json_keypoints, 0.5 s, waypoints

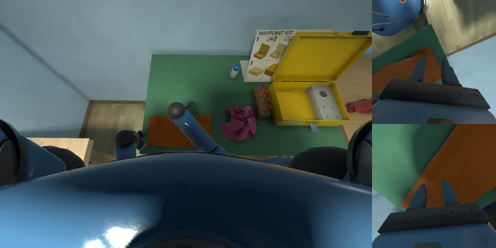R 406 39 71, 23 -1 -97, -63 -76 -15, 40. L 286 234 72, 24 0 -97, 60 79 15, 40. Base. Head 0 69. Camera 86 0 834, 36 0 -93, 0 -100 0
{"right": {"points": [378.4, 39.4, 188.0, 425.2, 61.3, 75.6, 387.7, 15.8, 67.0]}, "left": {"points": [257.4, 233.2, 188.7, 304.3, 257.2, 76.9, 268.5, 210.2, 67.7]}, "base": [0.0, 0.0, 0.000], "head": [0.002, 1.201]}

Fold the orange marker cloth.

{"right": {"points": [423.9, 184.8, 179.4, 432.7, 214.0, 59.6, 425.5, 154.8, 59.4]}, "left": {"points": [269.5, 221.1, 178.2, 291.4, 250.5, 60.1, 284.5, 191.0, 59.2]}, "base": [0.0, 0.2, 0.000]}
